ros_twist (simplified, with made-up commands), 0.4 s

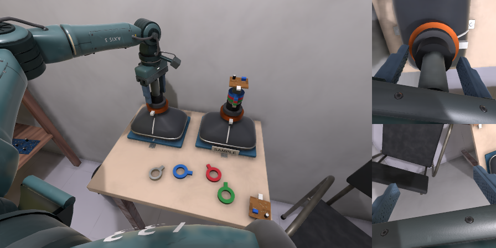R 397 -316 473, 0 0 -100, 0 100 0, 110. L 548 340 178, 0 0 -100, -99 14 0, 72. Base. Head 23 44. Camera 105 32 537, 66 28 -69, 39 -92 0

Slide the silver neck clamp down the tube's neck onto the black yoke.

right_twist: {linear: {x: 0.000, y: 0.000, z: 0.000}, angular: {x: 0.00, y: 0.00, z: 0.00}}
right_gripper: {position: 0.110}
left_twist: {linear: {x: -0.003, y: -0.001, z: 0.073}, angular: {x: 0.00, y: 0.00, z: 0.14}}
left_gripper: {position: 0.072}
cmd_vel: {linear: {x: 0.000, y: 0.000}, angular: {z: 0.000}}
head: {pan: 0.00, tilt: 0.00}
